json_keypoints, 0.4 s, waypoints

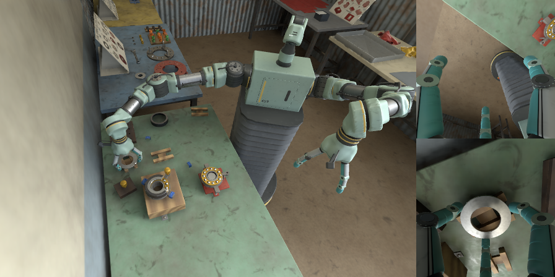R 441 -653 25, 0 0 -100, -95 32 0, 91, tips 0 -54 147, 47 27 147, -45 26 146. L 543 108 332, 0 0 -100, 0 -100 0, 142, tips 0 82 147, 71 -41 147, -71 -41 147. Base. Camera 1014 -247 928, -66 -4 -75, -15 99 7
{"right": {"points": [440.7, -652.9, 144.6, 493.3, -670.5, 24.7, 388.5, -634.6, 24.6], "thumb": [0.0, -53.8, 146.7], "index": [46.8, 27.3, 146.7], "middle": [-45.0, 26.4, 146.3]}, "left": {"points": [543.3, 107.5, 451.5, 543.2, 26.6, 331.4, 543.0, 188.7, 331.6], "thumb": [0.0, 82.0, 146.6], "index": [71.1, -41.0, 146.5], "middle": [-71.1, -41.0, 146.5]}, "base": [0.0, 0.0, 0.000]}

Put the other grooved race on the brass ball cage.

{"right": {"points": [441.4, -640.0, 168.9, 486.0, -654.8, 48.9, 397.2, -624.5, 48.9], "thumb": [0.0, -40.7, 145.6], "index": [27.4, 15.9, 143.7], "middle": [-25.5, 15.0, 143.3]}, "left": {"points": [543.1, 107.5, 451.6, 543.1, 26.5, 331.6, 542.9, 188.6, 331.6]}, "base": [0.1, 0.1, 0.000]}
